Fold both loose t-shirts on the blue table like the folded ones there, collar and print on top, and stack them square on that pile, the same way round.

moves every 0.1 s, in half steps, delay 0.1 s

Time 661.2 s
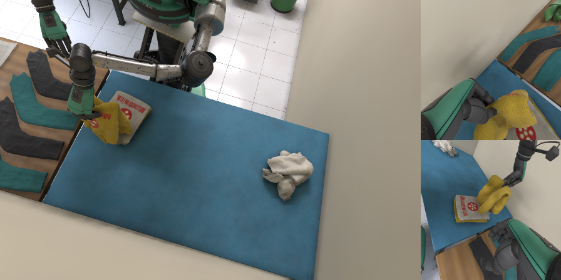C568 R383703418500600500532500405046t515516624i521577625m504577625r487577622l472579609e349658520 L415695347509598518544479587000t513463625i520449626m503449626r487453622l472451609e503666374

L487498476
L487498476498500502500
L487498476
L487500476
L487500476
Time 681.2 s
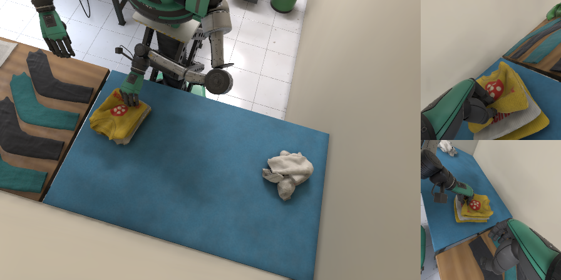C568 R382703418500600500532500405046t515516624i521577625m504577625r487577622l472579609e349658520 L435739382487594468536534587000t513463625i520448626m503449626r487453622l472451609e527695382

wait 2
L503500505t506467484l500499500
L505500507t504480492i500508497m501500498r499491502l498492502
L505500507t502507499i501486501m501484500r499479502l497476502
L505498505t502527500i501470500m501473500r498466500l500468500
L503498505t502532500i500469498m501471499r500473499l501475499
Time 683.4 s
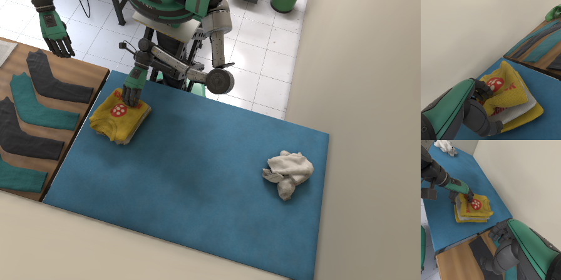C568 R383703418500600500532500405046t515516624i521577625m504577625r487577622l472579609e349658520 L438738387487594468535534587061t515491624i521416625m504415625r488415621l472413609e528695382

L502490502504500499500
L500486500506500497500
L500480498508500497500
L502478498508500497500
L502476498511500495500
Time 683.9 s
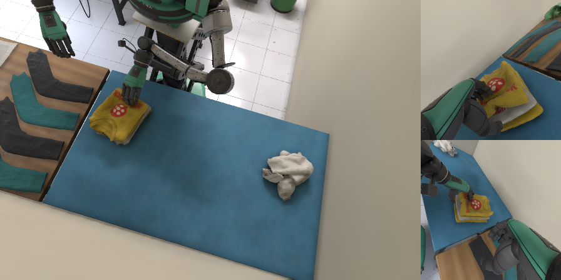C568 R383703418500600500532500405046t515516624i521577625m504577625r487577622l472579609e349658520 L438735388489595472536530588061t515491624i521416625m504415625r488415621l472413609e529694382

L502474498513500496500
L503472496513500496500
L503470496513500494500
L505470497513502494500e501480490
L506470497511502495500
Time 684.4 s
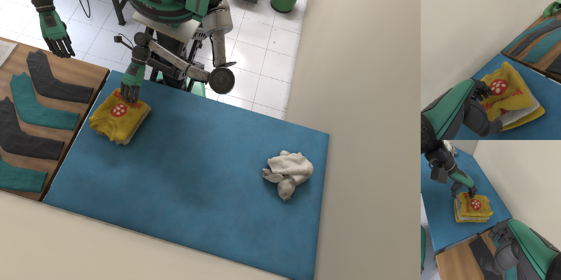C568 R383703418500600500532500405046t515516624i521577625m504577625r487577622l472579609e349658520 L439728387493598483537519591061t515491624i521416625m504415625r488415621l472413609e529691381

L509470491509504495500
L510470487508504497500
L513470482506504497500
L514472476506506497500
L516472472506506499500
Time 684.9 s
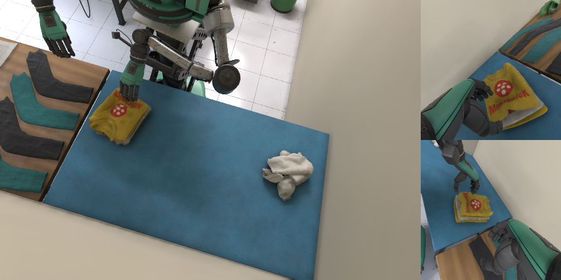C568 R383703418500600500532500405046t515516624i521577625m504577625r487577622l472579609e349658520 L442720385497600491540509591061t515491624i521416625m504415625r488415621l472413609e533686379

L518474470506504499500
L518476470505504497500
L517478468505504497500
L517480468504504499500
L516484470504504499500
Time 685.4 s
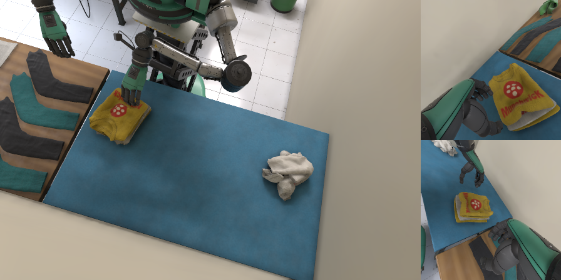C568 R383703418500600500532500405046t515516624i521577625m504577625r487577622l472579609e349658520 L446714377499600497545503589061t515491624i521416625m504415625r488415621l472413609e541681379

L514486476504502499500
L511488479502502498500
L508492487
hold
hold
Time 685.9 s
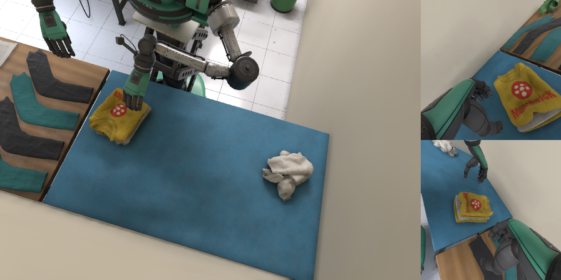C568 R383703418500600500532500405046t515516624i521577625m504577625r487577622l472579609e349658520 L450710371500600500547500588061t515491624i521416625m504415625r488415621l472413609e546678380

hold
Lt505497501i500496500
Lt530481499i501484498m500489502r500495501l500499500
Lt551457487i503463490m500464498r499482500l497492498
Lt548437468i504453479m500450490r497461492l493480491
Lt518429455i504463478m501453482r496455483l490473484
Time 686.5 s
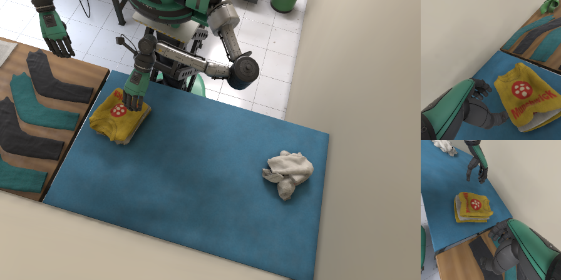C568 R383703418500600500532500405046t515516624i521577625m504577625r487577622l472579609e349658520 L450710371500600499547501588060t546474623i522397623m504401627r487408622l472411608e546678380

Lt491445462i503479483m501472484r497467483l492476482
Lt484469478i501491491r498484489l495486488
Lt488487491i501495495m500491491r499490491l498493493
Lt494495497m500493493r499493493l499496495
L498502500t496498500
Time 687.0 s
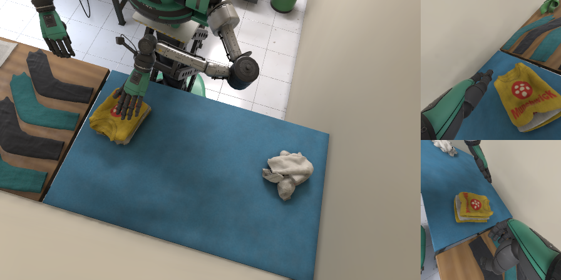C568 R383703418500600500532500405046t515516624i521577625m504577625r487577622l472579609e349658520 L450710371500600499547501588028t559398574i527358598m505352607r483360603l461380588e545678380

L492506499500500502500
L486510498498500502500r500499499e492500497
L484510496496500501500t501501501i500500499
L484510496494500503500
L482514497494500503500
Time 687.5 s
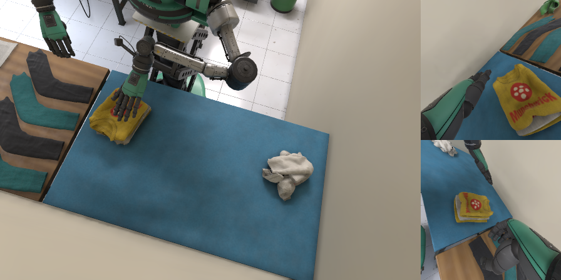C568 R383703418500600500532500405046t515516624i521577625m504577625r487577622l472579609e349658520 L447712370499600497547503588030t556396574i527357597m505347602r483355597l461377585e543679380

L480516497494500503500t499500500
L480516497494500503500
L482518497493498505500i500500501
L480520497493498505500
L480520497492500503500
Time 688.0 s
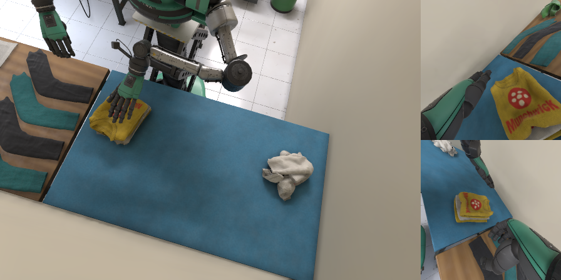C568 R383703418500600500532500405046t515516624i521577625m504577625r487577622l472579609e349658520 L442716369496600492546509588030t556396575i527356596m505347602r483355597l461377585e540682380

L480520499492500503500
L482524499491500505500i500500499
L482524499491500505500
L482524501491498505500i500500499
L484524502491498505500
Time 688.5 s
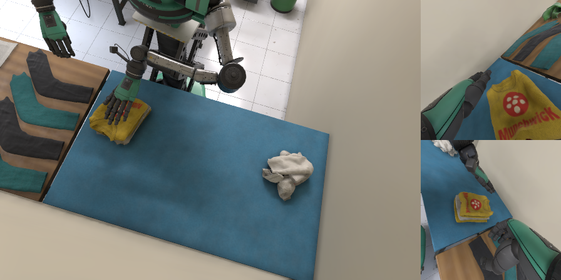C568 R383703418500600500532500405046t515516624i521577625m504577625r487577622l472579609e349658520 L437722368492598484546518587030t556396575i527357597m505347602r483355597l461377585e536686380

L486526502491500505500
L486528502491500505500
L487528504491500505500e492512503
L489526505491500505500e492510503
L491526507491500505500e493514505
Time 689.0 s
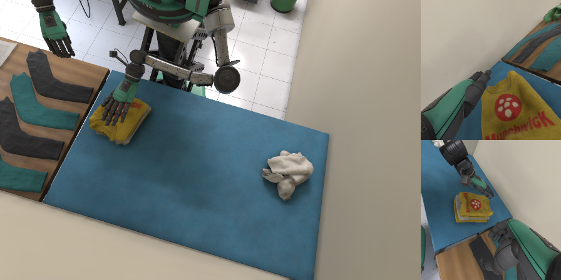C568 R383703418500600500532500405046t515516624i521577625m504577625r487577622l472579609e349658520 L432730369488596476544527586030t556396575i527357596m505347602r483355597l461377585e533690381

L491528509491500505500e493518507
L492528511491500505500e493520507
L494528513491500505500e493520507
L494530513491500505500e493518509
L494528511489500505500
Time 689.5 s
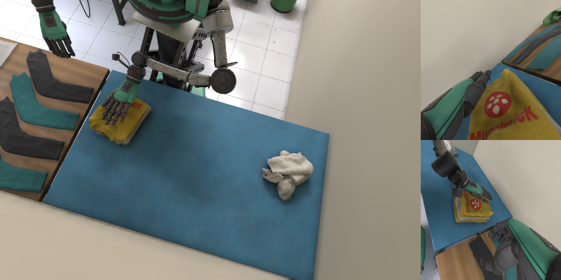C568 R383703418500600500532500405046t515516624i521577625m504577625r487577622l472579609e349658520 L430738371483593468543536583030t556396575i527357596m505347602r483355597l461377585e531696383

L497528510491500505500
L499530510494500503500
L499530506494500503500
L499530504494500503500
L500528502
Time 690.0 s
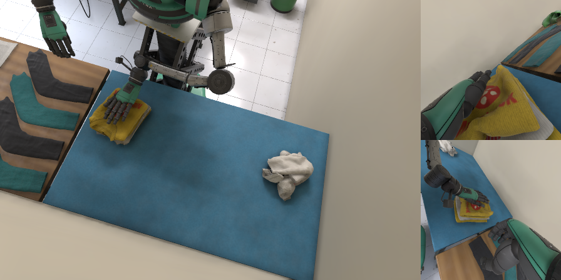C568 R383703418500600500532500405046t515516624i521577625m504577625r487577622l472579609e349658520 L429746373480590461541544580030t556396575i527357596m505347602r483355598l461377585e530700386

L500530500498500502500
L502530500e495506503
L502528500
L500526500
L500524500
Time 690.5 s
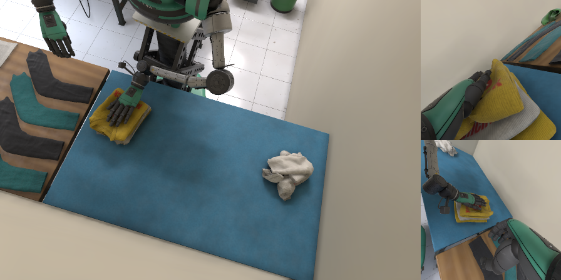C568 R383703418500600500532500405046t515516624i521577625m504577625r487577622l472579609e349658520 L429753373479589459541546579030t556396575i527357596m505347602r483355597l461377585e529702387

L500518500
hold
hold
Lt500499500i500500501
hold
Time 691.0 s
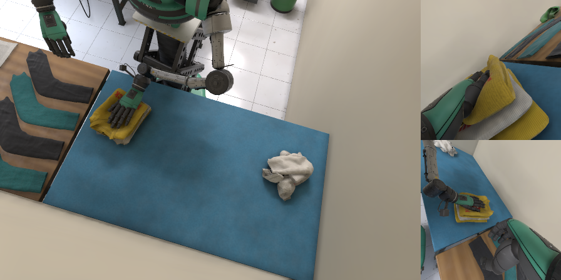C568 R383703418500600500532500405046t515516624i521577625m504577625r487577622l472579609e349658520 L429756373479589459541546579030t556396575i527356596m505346602r483355597l461377585e529703388

hold
Lt501500500
Lt500500499
L500504500t501500500
L500506500t499500500m499501500
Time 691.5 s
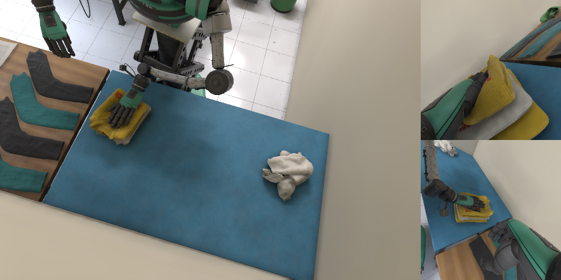C568 R383703418500600500532500405046t515516624i521577625m504577625r487577622l472579609e349658520 L429756373479589459541546579030t557396574i527356597m505346602r483355597l461377585e529703388

L500508500i499501500
L500508500l499500500
L500510500t498499500r499501501
Ll499500501
Lm501500501l500500501
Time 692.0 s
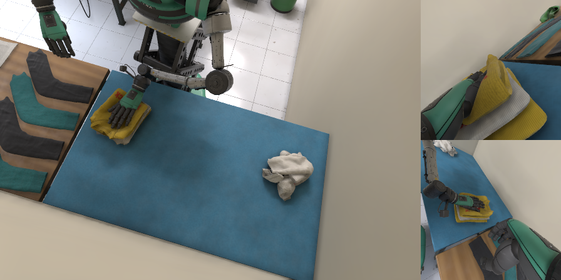C568 R383703418500600500532500405046t515516624i521577625m504577625r487577622l472579609e349658520 L429758373479589459540546579029t556396574i526356596m504347601r482355597l460377584e529704388

Lt501501501r500501501
Lt500501501
Lt500501501i501501501l500501501
Li501501502m500501502
Lt501501500r501502502
hold
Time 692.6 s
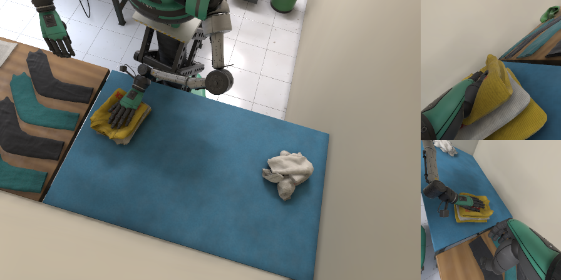C568 R383703418500600500532500405046t515516624i521577625m504577625r487577622l472579609e349658520 L429758373479589459540546579030t554396574i527356596m504346601r482355597l460377585e529704388

hold
L502496500502500498500t501500501
L502482500505500497500t500499501m501501500r500501501l500501500
L500472500t501500500
L500464500504500499500m500500499r500499500e500484488
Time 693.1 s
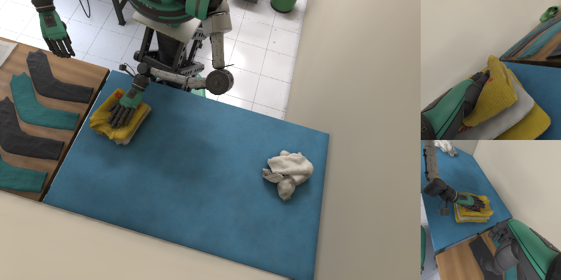C568 R383703418500600500532500405046t515516624i521577625m504577625r487577622l472579609e349658520 L429755373480590460541544580029t555396575i527357598m505348604r483356598l460378586e529703388

L500458500i500499499m500501500r500499499l500499500e500480486
L500456500504500499500t500499500m499497496
L498456500504500499500
L500458500505500497500l500500499
L502456498507500495500m500496495l500499498
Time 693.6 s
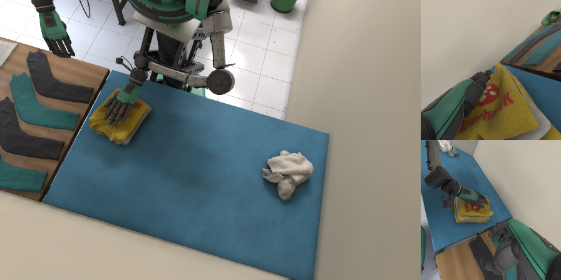C568 R383703418500600500532500405046t515516624i521577625m504577625r487577622l472579609e349658520 L429743374481591464542541581028t555396574i527356597m504350606r483355597l460377585e530699385

L506456497511500495500
L513458494513500496500l500499498
L519458493513500494500e516470488
L523458491511500493500m500501500e520468489
L528460490511500493500m500497496e523470491
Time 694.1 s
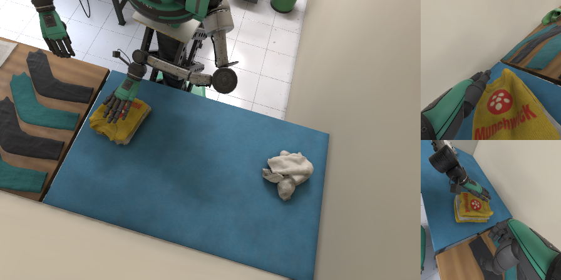C568 R383703418500600500532500405046t515516624i521577625m504577625r487577622l472579609e349658520 L432733372486595473544531585028t555396574i527356597m504350606r483355597l461379587e532694382

L532462490513500494500l499498498
L532460490513500494500
L532460488513500494500l500498497
L532464488511500493500l500498497
L534464491509500495500l500500499
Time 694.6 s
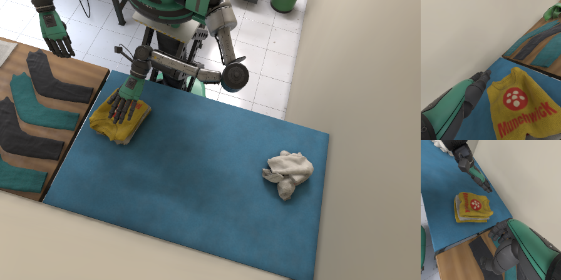C568 R383703418500600500532500405046t515516624i521577625m504577625r487577622l472579609e349658520 L441723370492598484545518587028t555396574i527356597m504350606r483355597l460377585e540686381

L536464489507500495500
L538466487506500497500l500501501
L538468487506502497500
L538468487506502497500m500501500
L540470487506500497500m500497496
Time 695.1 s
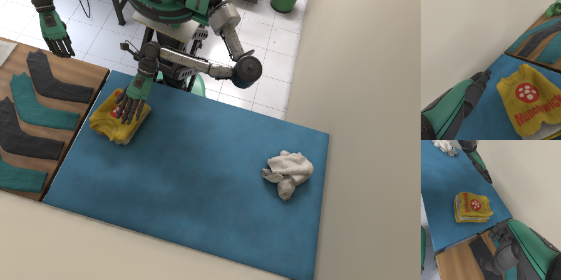C568 R383703418500600500532500405046t515516624i521577625m504577625r487577622l472579609e349658520 L451714367495599490546511588028t555396574i527356597m504350606r483355597l460377585e549679382

L540472487506500497500m500496495
L538474487506500497500
L536476487506500497500
L536478487506500497500
L536480489505500497500
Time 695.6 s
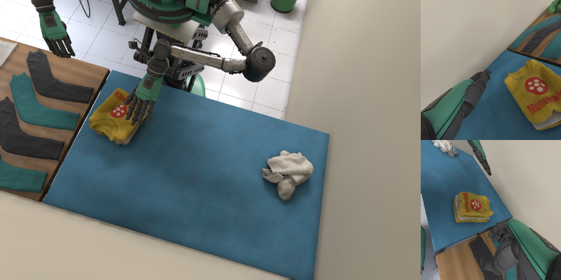C568 R383703418500600500532500405046t515516624i521577625m504577625r487577622l472579609e349658520 L462706363498600497547504588028t555396574i527356597m504350606r483355597l460377585e560672387

L532482490505500497500
L527484492
L523486491502502498500
L515492494
hold
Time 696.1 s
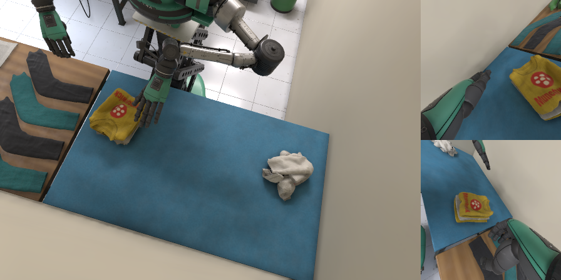C568 R383703418500600500532500405046t515516624i521577625m504577625r487577622l472579609e349658520 L469703361500600499548500588028t555396574i527356597m504350606r483355597l460377585e565669391

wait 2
Lt503502501i499502502
Lt519519512i498510511m500502501r500502502
Lt521548530i496518517m500518512r502511511l502503504
Lt500575544i495532523m500534517r503519516l505506508
Lt456589539i496525516m500536514r504532520l508512512
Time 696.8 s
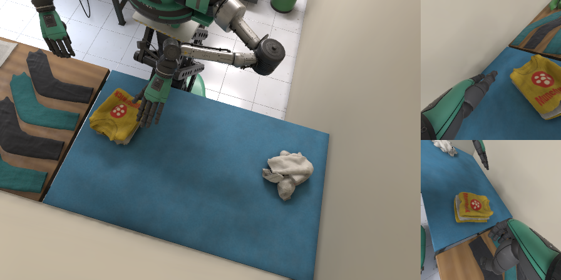C568 R383703418500600500532500405046t515516624i521577625m504577625r487577622l472579609e349658520 L469703361500600500548500588046t576426595i524370610m504362616r484362604l461379587e566668391

Lt442570521i498519510m500522506l509513512
Lt459539504m500511501r502517507l506509507
Lt484519497
Lt491508498l502503502
hold
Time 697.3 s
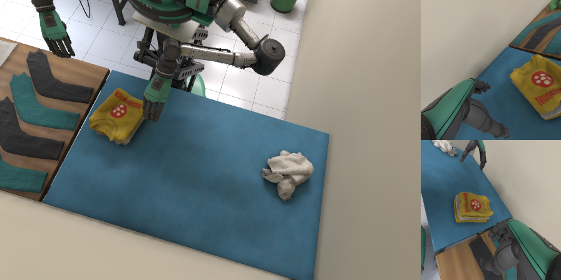C568 R383703418500600500532500405046t515516624i521577625m504577625r487577622l472579609e349658520 L469703361500600500548500588096t521510624i521394624m504393625r487393621l471393600e566668391

hold
Ll500501501 B500501500
Ll500501501 B499505502
B497514506
B495523510
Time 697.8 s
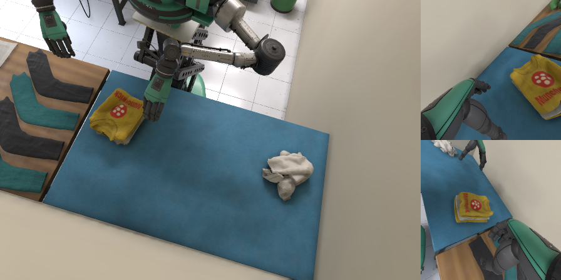C568 R383703417500600500532500405046t515516624i521577625m504577625r487577622l472579609e350658520 L470703361500600499547500588096t515512623i521394624m504394625r488393621l472395602e567668391

B494532513
B492539516
B491545518
B490548520
B490550521
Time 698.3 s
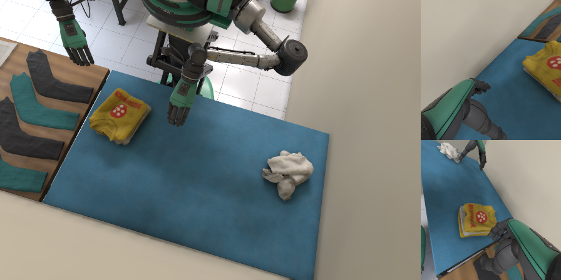C568 R404703408500600500537500407046t515516624i521577625m504577625r487577622l472579609e366658509 L494703356500600500543500590096t515512623i521394624m504394625r488393621l472396602e589668392

B489551521
B489549520
B490546519
B492541517
B493535514
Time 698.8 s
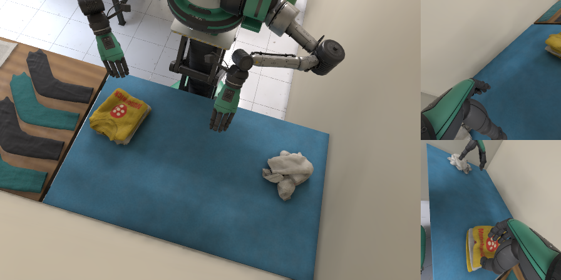C568 R437703398500600500544500410046t515516624i521577625m504577625r487577622l472579609e390658495 L530703353500600500536500593096t515512623i521394624m504394625r488393621l472396602e621668395

B495527511
B497518508
B498509504
hold
hold
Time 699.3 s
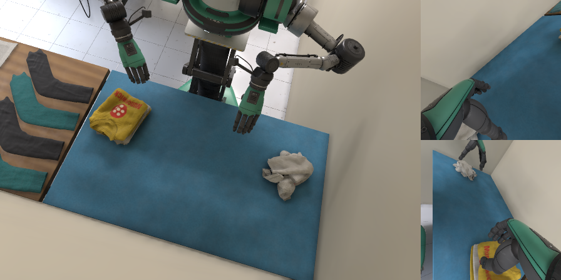C568 R453703393499600500547500412046t515516624i521577625m504577625r487577622l472579609e402658489 L548703352500600500532500595096t515512623i521394624m504394625r488393621l472396602e637668398

hold
hold
hold
hold
hold
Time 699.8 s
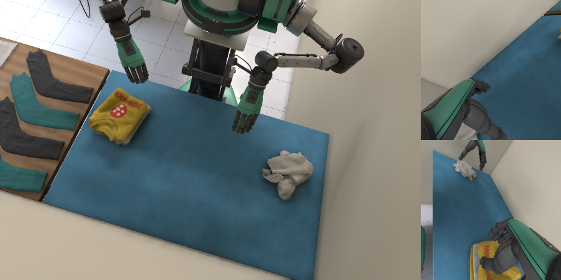C568 R452703393500600500547500412046t515516624i521577625m504577625r487577622l472579609e402658489 L547703352500600500532500595096t515512623i521394624m504394625r488393621l472396602e637668398

hold
hold
hold
R511500495500498500500 L504500499t500491501i500508501m500505500r500505500l500503502
R520500489500496500500 L508500497t500486501i500514501m500511500r500511500l500507504
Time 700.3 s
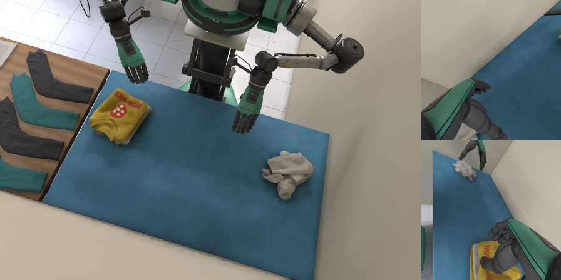C568 R452703393500600500547500412046t515516624i521577625m504577625r487577622l472579609e402658489 L547703352500600500532500595096t515512623i521394624m504394625r488393621l472396602e637668398

R526500486500494500500 L512500498t500485501i500514501m500513501r500512500l500509504
R531500484498494498500 L515500496t500488500i500512500m500513500r500512500l501509504
R533500482498494500500 L515500496500498500500t500487500i500512500m500512500r500512500l501508503
R535500481498492500500 L517500496t500488500i500511500m500512500r500512500l500509502
R540500477498490500500 L517500496t500494500i500505500m500512500r500512500l500509501
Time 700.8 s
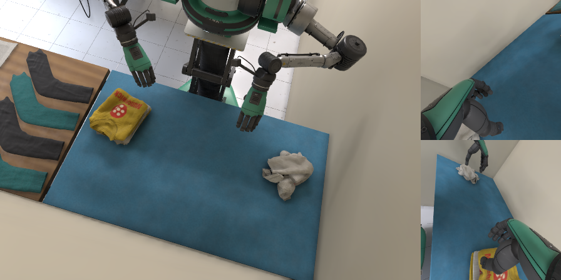C568 R460704389500600499552499415046t515516624i521577625m504577625r487577622l472579609e401663478 L550703351500600500532500595060t515490624i521417626m504413625r488412621l473409608e640667401

R542500478498490498500 L519498495t500497500i500505500m500505500r500505500l500506500
R544500476498492498500 L519498495t500502500i500501500m499500500r500505500l500506500
R546500476498492498500 L521500495500498500500t500493499i500505499m500501499r500502500
R548500474498490500500 L521500493t500499500i500501500m500503500
R550500473500490500500 L523500493t500495500i500504500m500502500
